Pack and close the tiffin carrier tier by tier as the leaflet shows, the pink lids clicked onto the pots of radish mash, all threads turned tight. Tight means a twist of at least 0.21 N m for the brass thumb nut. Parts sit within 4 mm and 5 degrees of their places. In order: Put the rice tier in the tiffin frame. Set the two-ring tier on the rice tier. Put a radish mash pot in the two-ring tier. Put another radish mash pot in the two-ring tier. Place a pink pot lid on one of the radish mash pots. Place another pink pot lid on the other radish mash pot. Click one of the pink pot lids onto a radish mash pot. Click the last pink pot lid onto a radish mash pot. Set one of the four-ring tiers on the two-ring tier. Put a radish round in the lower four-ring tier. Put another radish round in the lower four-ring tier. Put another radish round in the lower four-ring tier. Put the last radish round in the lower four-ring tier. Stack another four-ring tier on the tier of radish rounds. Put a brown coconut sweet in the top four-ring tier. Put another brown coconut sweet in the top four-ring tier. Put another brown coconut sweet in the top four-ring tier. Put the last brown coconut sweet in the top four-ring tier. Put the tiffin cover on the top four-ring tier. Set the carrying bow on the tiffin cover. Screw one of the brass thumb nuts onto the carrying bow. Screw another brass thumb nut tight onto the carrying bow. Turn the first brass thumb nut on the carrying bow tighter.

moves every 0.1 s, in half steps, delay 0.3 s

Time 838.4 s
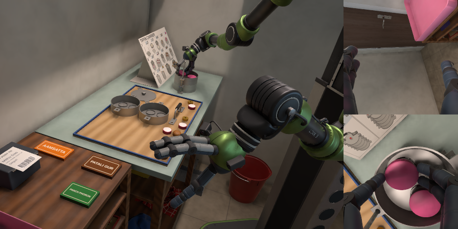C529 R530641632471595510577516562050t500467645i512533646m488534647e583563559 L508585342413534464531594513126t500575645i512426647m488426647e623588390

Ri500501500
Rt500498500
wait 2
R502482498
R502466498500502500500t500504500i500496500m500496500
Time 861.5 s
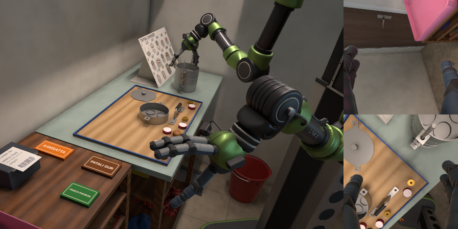C529 R527614585487596523588501548125t500429646i512571647m488571647e593587511 L508585342413534464531594513126t500575645i512426647m488426647e623588390

R476538369492488496500t500513502i500491502m500491502
R476538369492486494500t500503499i500497499m500497499
R476536371492486494500t500505499i500491499m500493499
R476536371492488496500t500505498i500493498m500493498
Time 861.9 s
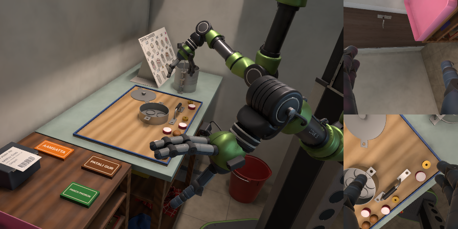C529 R522621563488598518584500554110t500436646i512564647m488563647e599588500 L508585342413534464531594513126t500575645i512426647m488426647e623588390

R476538371492488496500t500504500i500498500m500498500
R476538369492488496500t500518500i500489501m500488501
R476538369492488494500t500505500i500493500m500494500
R476538369492488494500t500503499i500490499m500490499
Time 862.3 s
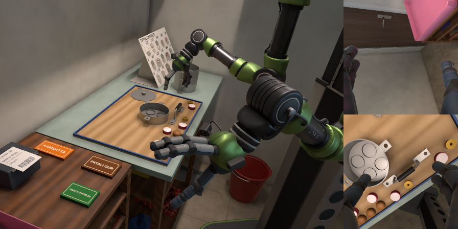C529 R517627541491599513580500560094t500444646i512555647m488555647e605588494 L508585342413534464531594513126t500575645i512426647m488426647e623588390

R474538371492488494500t500504499i500495499m500495499
R474538371492488494500t500504500i500496500m500496500
R474538371492488496500t500508500i500495500m500495500
R474538369494488496500t500505500i500495500m500495500
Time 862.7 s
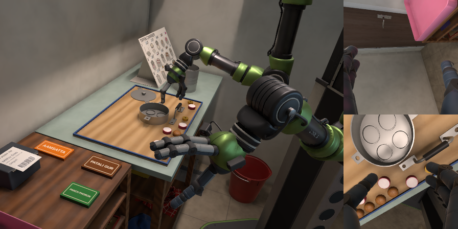C529 R513634519493599509576500565076t500453646i512546647m488547647e610587494 L508585342413534464531594513126t500575645i512426647m488426647e623588390

R474538371494488494500t500508500i500492500m500492500
R475536375494488494500t500505500i500495500m500495500
R477532387492490494500t500505500i500495500m500495500
R483526409494492496500t500504500i500495500m500495500
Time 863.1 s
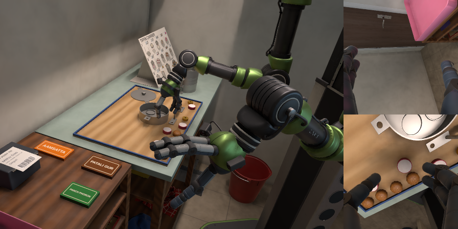C529 R508641497496600505571499571064t500460646i512541647m488541647e609588497 L508586342413534464531594513126t500575645i512426647m488426647e623588390

R486518435494494498500i500498500m500498500
R494510462t500512497i500491498m500491498
R497502482498498500500t500501500i500498500m500498500
Rm500499500
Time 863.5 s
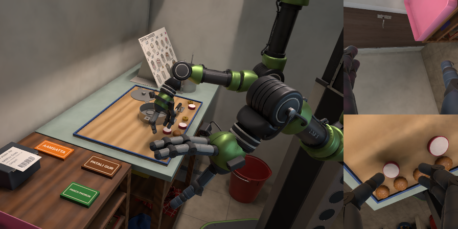C529 R504647478500600502566499575051t500466646i512534647m488534647e602588498 L508586342413534464531594513126t500575645i512426647m488426647e623588390

hold
hold
hold
hold
